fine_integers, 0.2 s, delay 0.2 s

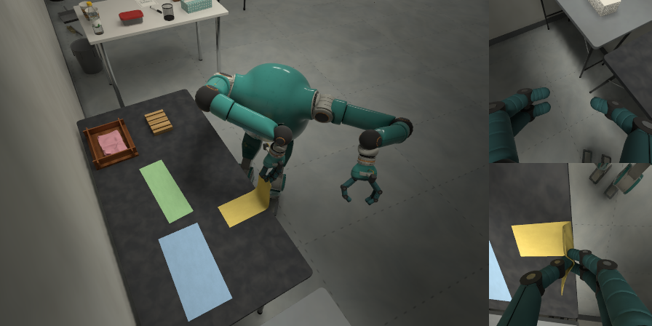R 455 74 138, 11 -9 -99, -68 72 -14, 0, tips 0 -6 146, 12 4 148, -12 4 148. L 498 422 189, 57 11 -82, 20 -98 0, 56, tips 0 37 134, 12 -36 136, -12 -36 136. Base. Camera 1187 127 1136, -61 -13 -78, -26 97 4
45507,7373,13759,-11261,28475,-1924,0,0,-582,14629,1151,385,14754,-1152,398,14755,49785,42233,18851,-29226,-2962,-9305,5559,0,3667,13437,1151,-3632,13603,-1152,-3572,13569,0,0,0

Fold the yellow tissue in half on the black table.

48337,4469,14156,-11454,29044,141,28,0,947,13852,1151,-832,14184,-1151,-832,14182,49783,42229,18852,-29219,-2966,-9294,5562,0,3756,13425,1151,-3598,13544,-1152,-3592,13576,19,-4,-3
